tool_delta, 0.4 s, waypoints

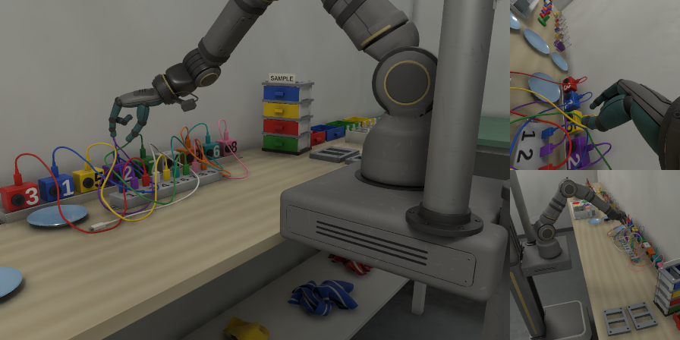R -276 174 918, -40 91 9, -89 -37 -26, 10, tips 13 23 105, 13 55 106, 5 36 62. Base. Camera 326, 0 26 96, 100 0 0

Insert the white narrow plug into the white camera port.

R538425472504535555501t500500500i500500499m500500500 B500500500
